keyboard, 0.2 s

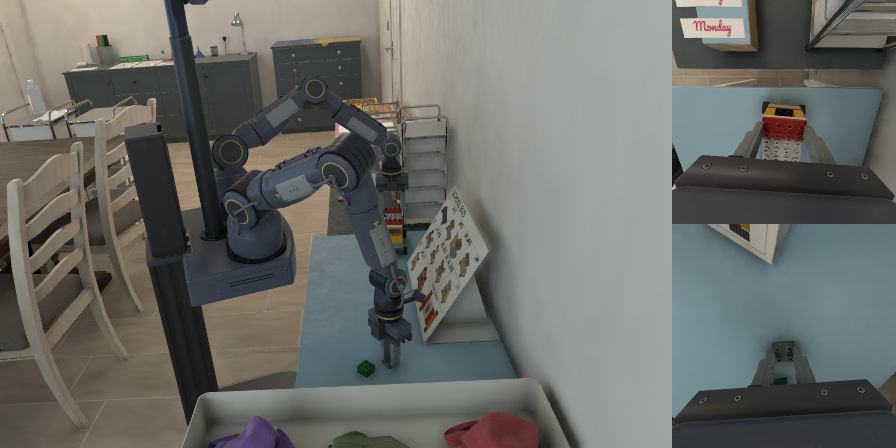R 74 864 1063, 0 100 0, 55 0 -84, 25. L 147 763 1748, 0 100 1, 100 0 -10, 57. Base. Camera 883, -3 42 91, 100 7 0

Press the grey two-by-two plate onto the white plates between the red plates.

R> x11 L> f2 x11
